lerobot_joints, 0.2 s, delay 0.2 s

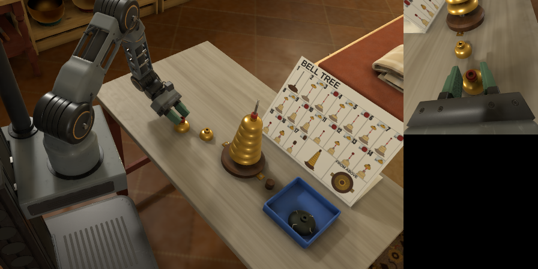R joints -41 52 113 -73 69 -16, 437 110 790, 45 -78 -42, -86 -51 1, 36. Torso joints 458. Base. Camera 54 -736 1734, 33 58 -74, 91 -41 8
{"j1.pos": -41.4, "j2.pos": 52.0, "j3.pos": 113.2, "j4.pos": -72.5, "j5.pos": 68.6, "j6.pos": -16.2, "grip.pos": 38, "t1.pos": 457.9, "forward.pos": 0.0, "left.pos": 0.0, "turn_left.pos": 0.0}

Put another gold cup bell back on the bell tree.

{"j1.pos": -40.9, "j2.pos": 52.5, "j3.pos": 113.2, "j4.pos": -73.3, "j5.pos": 68.3, "j6.pos": -15.7, "grip.pos": 13, "t1.pos": 457.9, "forward.pos": 0.0, "left.pos": 0.0, "turn_left.pos": 0.0}
